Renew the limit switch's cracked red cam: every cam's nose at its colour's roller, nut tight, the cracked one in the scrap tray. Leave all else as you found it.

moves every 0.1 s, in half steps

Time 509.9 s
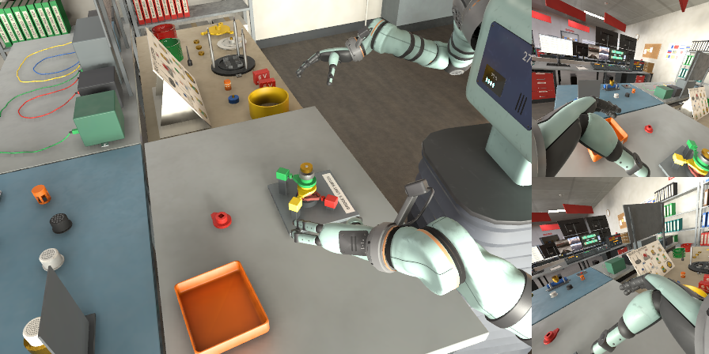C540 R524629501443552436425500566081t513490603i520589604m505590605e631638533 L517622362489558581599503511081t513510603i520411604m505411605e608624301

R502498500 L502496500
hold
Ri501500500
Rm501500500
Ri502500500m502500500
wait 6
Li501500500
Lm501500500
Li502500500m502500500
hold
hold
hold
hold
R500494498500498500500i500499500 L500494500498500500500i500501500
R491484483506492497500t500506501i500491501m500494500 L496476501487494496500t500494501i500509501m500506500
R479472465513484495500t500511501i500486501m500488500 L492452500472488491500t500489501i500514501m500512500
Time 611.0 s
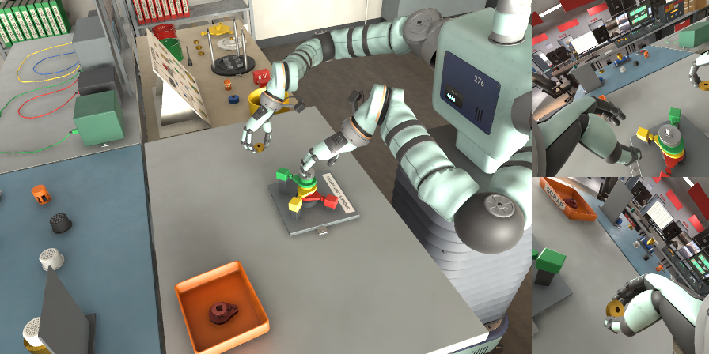C540 R484665476500600500411500455024t513521604i520557605m505558605e536630553 L519645425485594531590500544049t513492605i520430606m505430606e576616353

R527416472500444500500t500507499i499497500m500497499e491472496 L546486381504508501500
R534438467500426500500t501511497i499495499m500495498 L545488383504508501500
R537462462500418500500t501516496i499493498m500493498 L543488386502508502500
R537476460498414500500t501514496 L537490405502506502500
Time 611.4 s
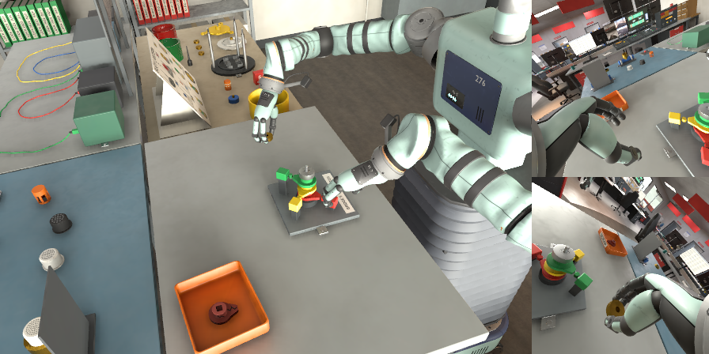C540 R491651467500600501452500412023t513522604i520556605m505558605e534625552 L530642397485592536593500538049t513492605i520430606m505430606e602614334

R537484460498414500500t501513497 L527492430502504500500
R537490460500414498500t501512497i499494499 L514494459
R537494462500414498500t501511497m500494498 L507494482500502500500
R537498462498414500500i499495499e480510430 L503496495
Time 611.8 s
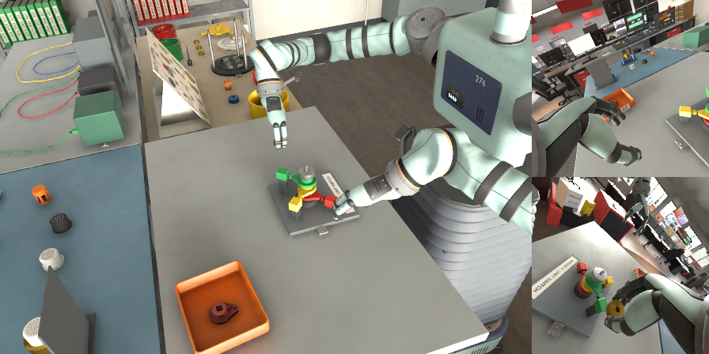C540 R499650458500600500516500401023t513522604i520556605m505558605e530627542 L532641388486592537593500536049t513492605i520430606m505430606e615611330

R539500462498414500500t501509498m500495499e481506422
R541500461500414500500t500508498i500496499m500496499e479494414 L502498502
R541500459500414500500t500507499
R539502460500416500500t500506499i500497499m500497499
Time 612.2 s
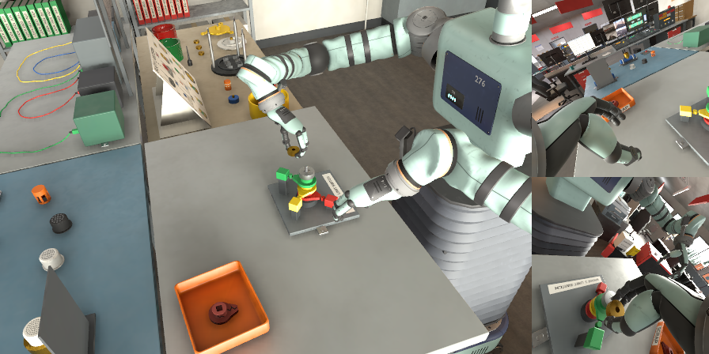C540 R508651449500600500574500432024t513521604i521556605m505558605e526626524 L532641388486592537593500536049t513492605i520430606m505430606e615611330

R539502462500418500500
R533500469500430500500t500505499i499498500 L502496502
R524498479500450502500
R517498491500470502500
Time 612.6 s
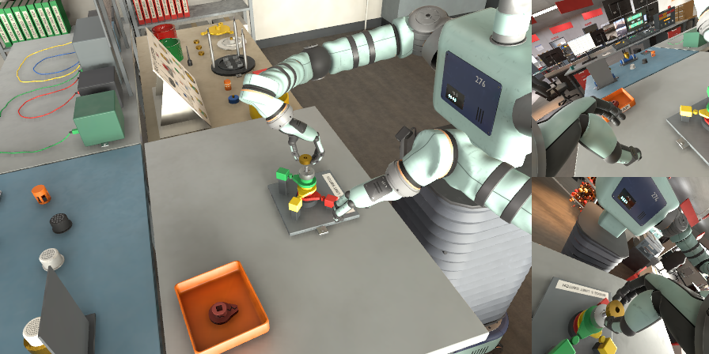C540 R514651442500600500596500473024t513521604i520557606m505558605e525621508 L532641388486592537593500536049t513492605i520430606m505430606e615611330

R508498498500486500500m500498499
Rt501504499i500498499
Rt501503500i500499500
hold
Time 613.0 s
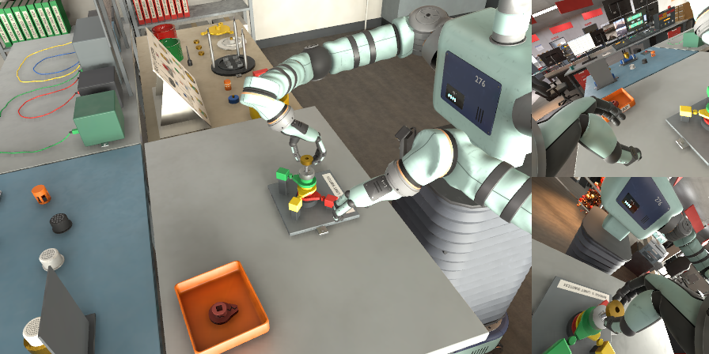C540 R514651442500600500597500477025t513520605i520557606m505558605e525620506 L532641388486592537593500536049t513492605i520430606m505430606e615611330

Rt500507499i500497499m500497499
hold
Rt500505498
Rt500504499i499499500m500498500
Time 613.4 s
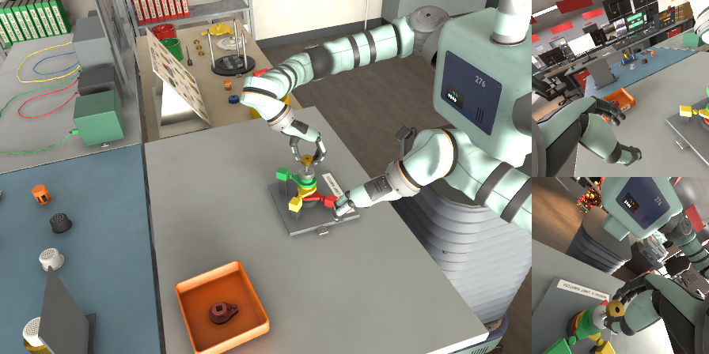C540 R514651442500600500597500477024t513521604i521556605m505558605e525620507 L532641388486592537593500536049t513492605i520430606m505430606e615611330

R501498506 L501496506
Rt501508498i499497499m500496499
Rt501512497i499494498m500494498
Rt501511498
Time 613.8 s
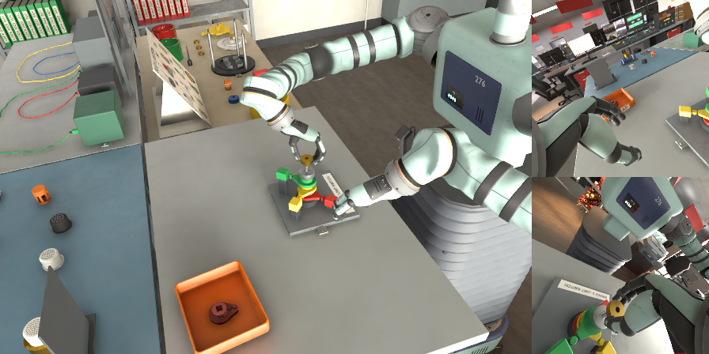C540 R514652443500600500597500477023t513521604i520556605m505558605e525621507 L532641389486592537593500536049t513492605i520430606m505430606e615611330

Rt501511498
R503498504t501512497m499494498
R503504504
R501510504498498502500t500510498i500496500m500495499
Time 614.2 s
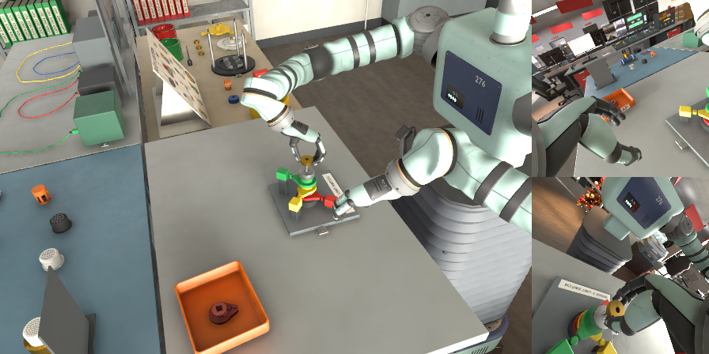C540 R514653443500600500597500477023t513522604i520557605m505558605e525621507 L532641389486592537593500536049t513492605i520430606m505430606e615611330

R500512502t500508498
R502510502t500507498m500496498
R503510504t500505499i499497499m500497499
R503512504t500504499i499498499
